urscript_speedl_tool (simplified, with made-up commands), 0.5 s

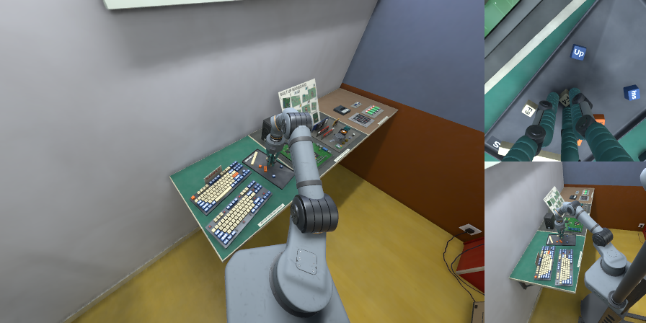R 179 766 678, 0 100 0, 66 0 -75, 18. Base. Camera 790, 0 74 67, 100 0 0

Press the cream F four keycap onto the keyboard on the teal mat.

speedl(in_tool([-0.036, 0.006, -0.065, 0.00, 0.00, 0.13]), a=5)
rq_move(227)
set_base([0.000, 0.000, 0.000])
